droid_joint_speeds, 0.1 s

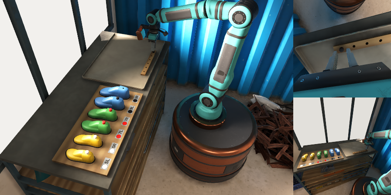R joints 15 -9 122 0 67 -19, 518 -123 54, 0 1 -100, -6 100 1, 28. Camera 61 1299 1025, 24 -68 -70, -94 -34 1

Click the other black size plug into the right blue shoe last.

[0.00, 0.00, 0.00, 0.00, 0.00, 0.00, 0.74]
